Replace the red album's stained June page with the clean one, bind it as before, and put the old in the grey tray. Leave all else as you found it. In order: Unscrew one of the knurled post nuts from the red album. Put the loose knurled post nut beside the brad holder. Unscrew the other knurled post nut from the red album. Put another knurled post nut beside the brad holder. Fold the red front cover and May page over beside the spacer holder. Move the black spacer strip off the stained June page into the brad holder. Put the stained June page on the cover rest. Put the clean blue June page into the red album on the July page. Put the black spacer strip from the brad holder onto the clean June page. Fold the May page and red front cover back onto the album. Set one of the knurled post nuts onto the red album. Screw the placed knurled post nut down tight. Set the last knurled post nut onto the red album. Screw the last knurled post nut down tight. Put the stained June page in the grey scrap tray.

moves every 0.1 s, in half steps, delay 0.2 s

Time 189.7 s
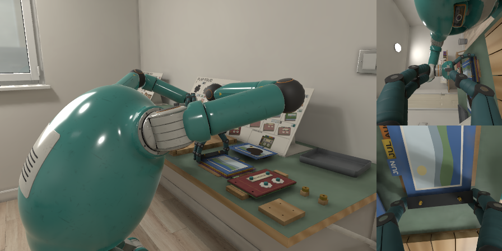C514 R523591497498600499413498450117t500433645i512568646m488565647e567525436 L504552541502496400509600497039t500529646i512472646m488472647e434525596

Rt500494500i500505500m500506500
Rt500496500i500502500m500505500
hold
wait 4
R500486500
R501468498501496498500
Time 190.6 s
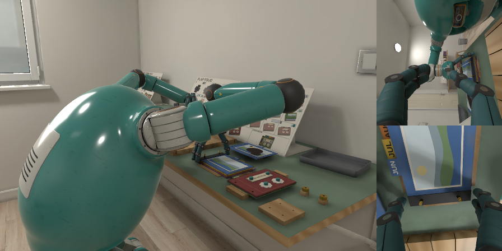C514 R523591497498600499413498450126t500425645i512573646m488574646e567525436 L504552541502496400509600497039t500529646i512472646m488472647e434525596

R506446492501474498500
R514432478501450498500
R536446447501436498500e503482427
R554472416501432498500e504498392
R563492400501432498500e500514372
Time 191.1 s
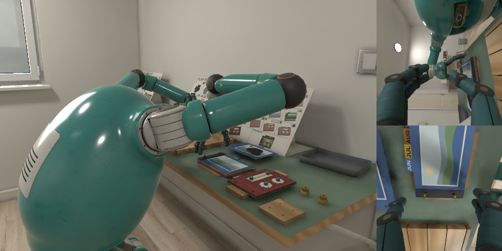C514 R525580494499600499424499435126t500425645i512573646m488574646e567521432 L504552541502496400509600497039t500529646i512472646m488472647e434525596

R566498400500430497500e489514366
R565500401500430497500e473510367
R565500401500430497500
R566502400500430497500
R565502401498430499500
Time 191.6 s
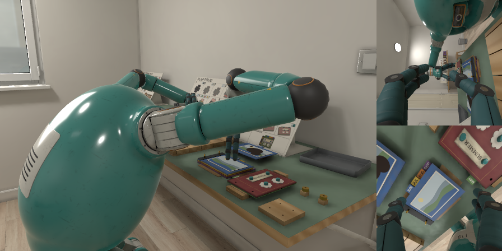C514 R541576469500600500479500402126t500425645i512573646m488574646e564522398 L504552541502496400509600497039t500529646i512472646m488472647e434525596

R559504412498430499500
R550510428501434498500
R530518455500452497500
R512522481498474499500
R502516497498490499500
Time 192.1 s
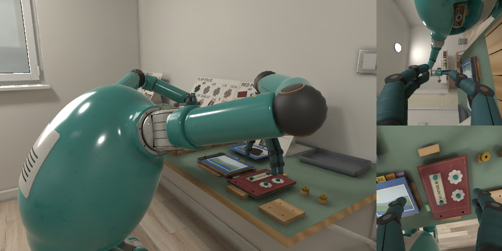C514 R557577444499600501542501409126t500425645i512573646m488574646e548523369 L504552541502496400509600497039t500529646i512472646m488472647e434525596

R502506501
R500502500500500500500
hold
hold
hold
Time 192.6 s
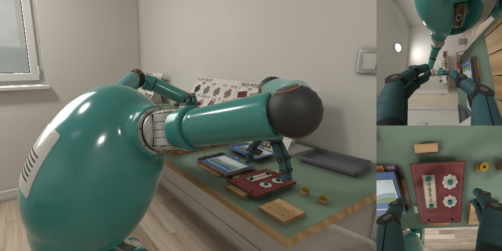C514 R558581441500600500553500415126t500425645i512573646m488574646e546523367 L504552541502496400509600497039t500529646i512472646m488472647e434525596

R500506500
R500512500
R500522500499500502500
R500530500
R500534500
R500534500
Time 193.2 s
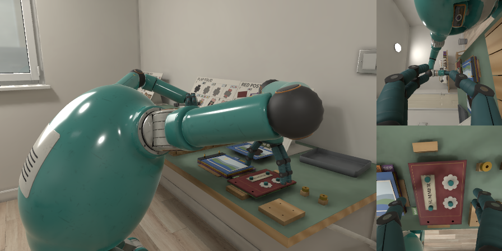C514 R558583441499600499553500415126t500425645i512573646m488574646e546523367 L504552541502497400509600497039t500529646i512472646m488472647e434525596

R500526500
R500516500
R500506500
hold
hold
